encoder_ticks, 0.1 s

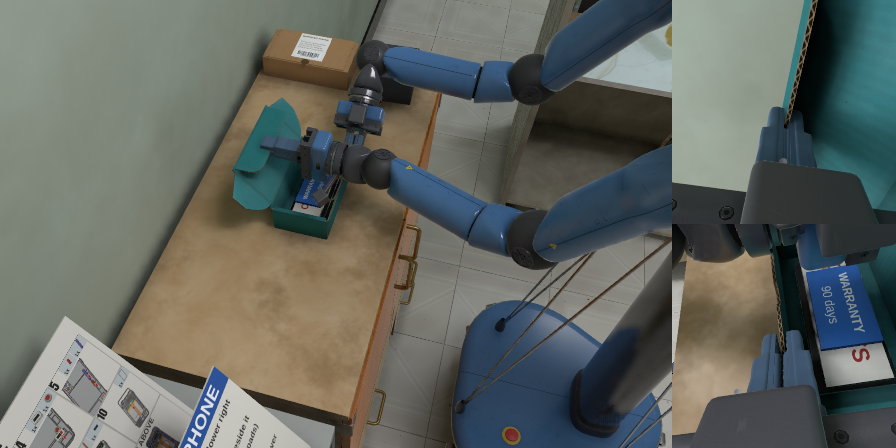R joints 2 25 66 55 -92 -90, 587 -52 55, 1 82 -57, 100 -1 0, 6. L joints -25 20 66 -99 -25 10, 732 13 136, 100 -1 0, 0 0 -100, 2. Torso joints 761. Base. Camera 379 818 1040, 16 -58 -80, -96 -27 1
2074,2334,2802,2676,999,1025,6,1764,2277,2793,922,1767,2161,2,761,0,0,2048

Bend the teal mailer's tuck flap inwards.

2074,2332,2804,2675,997,1026,0,1762,2267,2842,1099,1761,1983,1,761,0,0,2048
